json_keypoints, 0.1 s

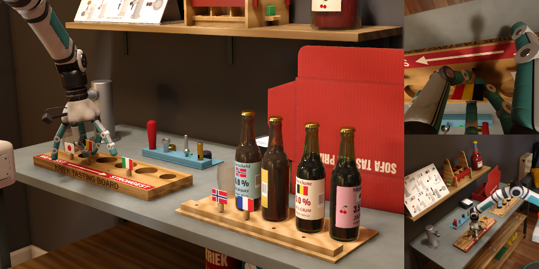R 669 197 70, 6 -11 -99, 96 29 2, 9, tips 0 -13 146, 90 -30 144, 7 10 146, -8 10 146, -90 -29 144. Camera -522 -933 510, 82 52 -24, 53 -85 -2
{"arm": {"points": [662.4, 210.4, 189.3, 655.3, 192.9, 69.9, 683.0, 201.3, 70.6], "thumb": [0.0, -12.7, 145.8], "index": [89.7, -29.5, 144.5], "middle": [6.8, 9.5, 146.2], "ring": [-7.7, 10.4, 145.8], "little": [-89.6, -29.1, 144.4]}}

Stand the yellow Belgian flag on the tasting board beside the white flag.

{"arm": {"points": [662.5, 210.8, 182.1, 659.8, 194.6, 62.8, 678.9, 200.4, 63.2], "thumb": [0.0, -2.7, 140.2], "index": [89.3, -29.5, 144.6], "middle": [1.3, 2.4, 140.9], "ring": [-2.9, 3.5, 141.5], "little": [-89.3, -28.9, 144.6]}}
